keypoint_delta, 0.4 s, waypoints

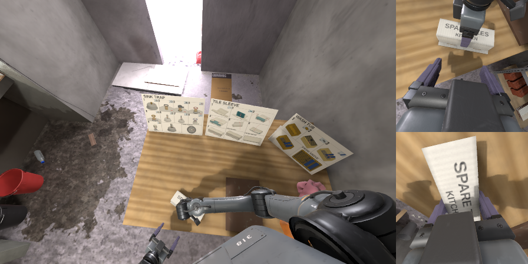R -65 958 -68, 1 100 2, 56 -2 83, 71. L -151 875 -187, 38 74 56, 83 0 -56, 94. Base. Camera 989, 0 91 41, 100 0 0

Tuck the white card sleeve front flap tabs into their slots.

R501500503505499505495500491 L500500500 B500500500
